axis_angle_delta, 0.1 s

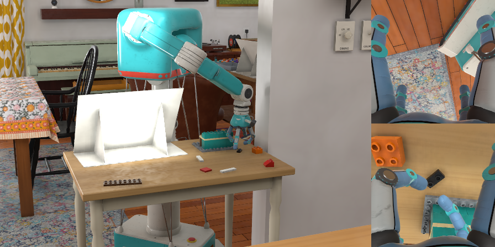R 445 -164 773, -1 0 -100, -99 -12 1, 24, tips 0 -19 111, 92 0 112, 0 18 111, -96 0 109. L -131 349 476, 7 -3 -100, 97 -22 8, 126, tips 0 73 123, 73 0 123, 0 -73 123, -73 0 123. Base. Camera 1118 -2085 1339, -42 88 -23, 90 43 0

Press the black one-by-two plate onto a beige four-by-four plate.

right position: 0.0 0.0 0.0; rotation: 0.06 -0.76 0.64 0.2; gripper: 2.4; thumb: 0.0 0.0 0.0; index: 0.4 0.0 -0.4; middle: 0.0 0.0 0.0; ring: 0.0 0.0 0.0
left position: 0.0 0.0 0.0; rotation: -0.08 1.00 -0.05 0.1
base: 0.0 0.0 0.0
